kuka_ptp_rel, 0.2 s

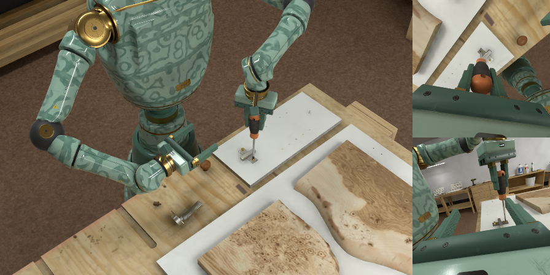R joints 44 57 -72 96 -24 65 -138, 394 -127 1062, 0 99 10, 100 0 1, 96. L joints 98 13 -97 87 -118 101 -18, 465 15 1079, 1 0 -100, -87 -49 -1, 31. Torso joints 418. Base. Camera 1263 -820 2274, -52 43 -74, 64 76 -1

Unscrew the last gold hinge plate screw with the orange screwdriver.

R: PTP_REL {A1 0.08, A2 0.12, A3 0.04, A4 0.15, A5 0.05, A6 -0.03, A7 0.10}
L: PTP_REL {A1 -1.75, A2 0.25, A3 2.59, A4 0.14, A5 -3.23, A6 2.54, A7 22.73}
L: GRIP(22.1)
SET_torso({t1 -1.1})
